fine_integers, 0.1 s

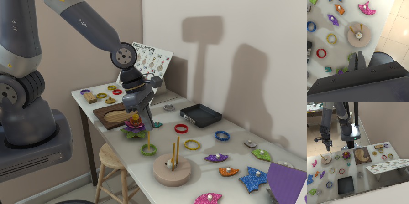R 382 -226 950, 21 -26 -94, -78 -63 0, 5. Base. Camera 127 -690 1286, 45 78 -44, 86 -50 0
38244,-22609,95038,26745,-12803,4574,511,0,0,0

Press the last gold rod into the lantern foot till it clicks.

40361,-26901,94849,25816,-14146,4518,0,-8,-7,0
